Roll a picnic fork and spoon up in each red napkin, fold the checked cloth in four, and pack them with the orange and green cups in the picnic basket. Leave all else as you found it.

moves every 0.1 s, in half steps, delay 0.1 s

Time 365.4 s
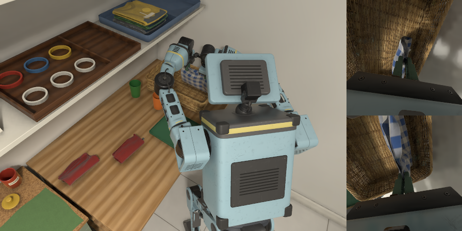C549 R566730534516595526551469580004e629689494 L537730553516595525551470581010e500694469

R491512488495500503500 L491510488495500503500
R498506493496500502500 L495506493496500502500
R500502497
hold
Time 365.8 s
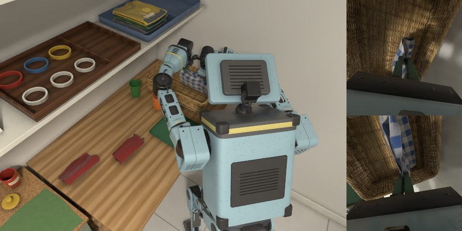C549 R564733531514597522552474582004e629690494 L535733550514597521552475582010e499695469

hold
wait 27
R497506495499500502500 L497506495499500502500
R493514489496500502500 L493514489496500502500
R491520488495500503500 L493520487495500503500
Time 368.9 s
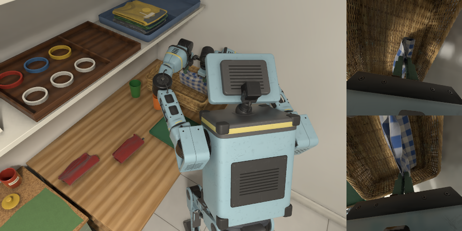C549 R564734531513597521552475582004e629691494 L535734549513597520552476582010e498695469

R490522487493500505500e500506503 L491522485493500505500
R490524484492498504500 L490524484493498505500
R488524483492498504500 L488526483492498504500
R486528482491500505500 L488528483492500504500
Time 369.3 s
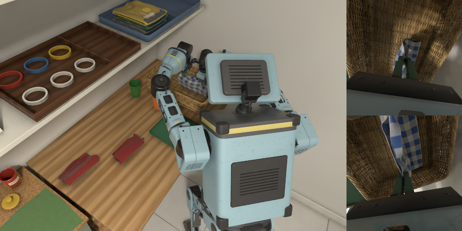C549 R562739528510598516552481583004e629693495 L532739546510598516552481584010e496697468

R488530483491500505500 L488530483493500505500
R488530483491500505500 L489530481491500505500
R488532480489500507500 L488532480489500507500e497504500
R488532480488500509500 L488534480488500509500
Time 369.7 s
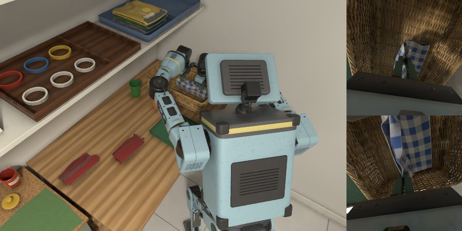C549 R559746524506599509552489584004e629697496 L530745542506599509553489584010e494699468

R488532483488500509500 L486532482488500509500
R488534483488500509500 L488534483487500507500
R489532481488500509500 L490532484488498506500
R490530484487500507500 L490530484489500507500
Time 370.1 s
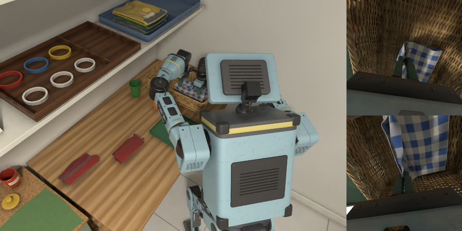C549 R556753520500600500553500585004e630703497 L527753538500600500553500585010e495701468

R491528485487500507500 L491528485488500509500
R491526485488500509500 L493526487488500509500
R493524489489500507500 L493524487489500507500
R493524489489500507500 L491522488489500507500
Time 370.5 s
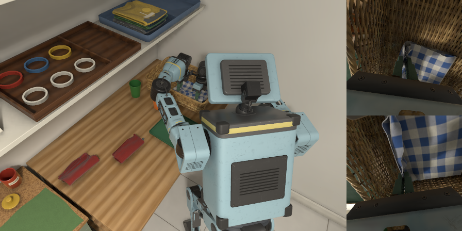C549 R554759516494599491552511585004e630709498 L525759535494599491552510585010e496704470

R493520489489500507500 L492522491489500507500
R496518492491500505500 L495518493491500505500
R497514495492500504500 L497514495492500504500
R497508498495500503500
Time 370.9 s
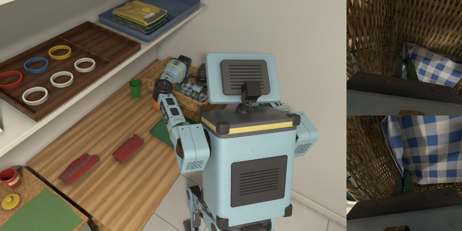C549 R553763515490598484552519584004e631713498 L524763533490598484552519583010e499706471

L500504497499500502500
R500500500
hold
hold
hold
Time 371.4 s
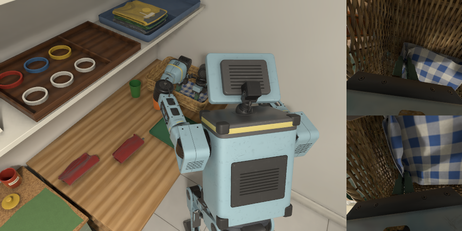C549 R553764514489598483551521583004e631715498 L523764532489598483552521583010e500707471

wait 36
L499500502500500500504
hold
R500502500500500500510 L500502500500500500508
R498502499500500500505
L498502499500500500510
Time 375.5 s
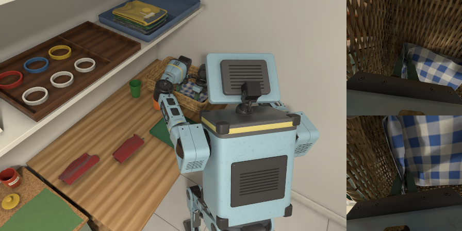C549 R553764514489598483551521583014e631715498 L523764532489598482552521583012e500707471

R500500497500500500503 L497500498
R498500496500500500512 L497500498500500500497
R497500495e500492500 L497500498
R495498493 L497500495500500500490
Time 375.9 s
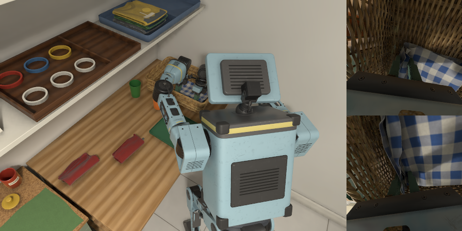C549 R552764514489598483551521583020e631715498 L523764532489598482552521583019e499707471

R493496489 L493498489
R491496485497500500500 L491496485497500500509e483488489
R491496485 L488494486
R493494489499500502503 L491492488499500502507
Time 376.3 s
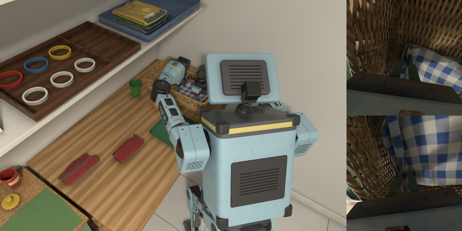C549 R551764511489598482551521583020e630714498 L521764529489598481552522583022e497706470

R495490493 L495490493500498500500
R497488495501500498500 L498488496501500498500
R498488496 L498488496
R498486499 L498486496
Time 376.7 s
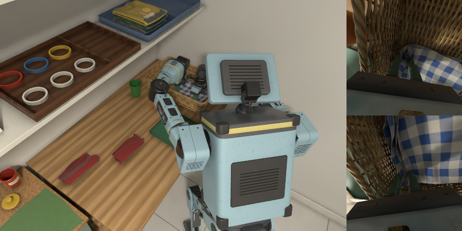C549 R550762510489598482551521583023e629713497 L520762528489598482551521583023e494705469

R498486499 L500486500
R498488499 L500488500501500498500
R500494500 L500494500
hold
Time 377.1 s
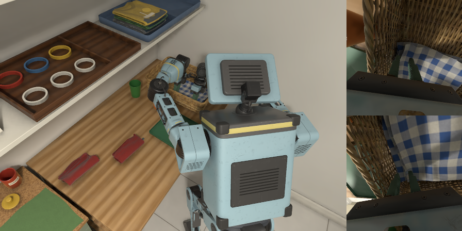C549 R549759509489598482551521583023e629712497 L520759527490598483552520583023e493703468

hold
hold
R502488501504500498500 L502488501503498500503
R503472502507498498503 L502472501504498498500
R503462502508498496500 L503462502505498497500
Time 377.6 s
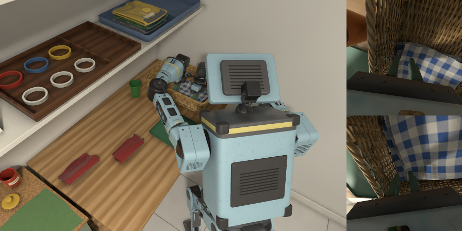C549 R550757510490598484551519584023e629711497 L520757528490598484551519584026e493703468

R505458504507498495500 L504458501508498496500
R505454504508498496500 L504454501508498496500
R506450505509498495500e497462495 L503452502508496496500
R506450505509496495500e495458493 L504450501509496495503e489474489
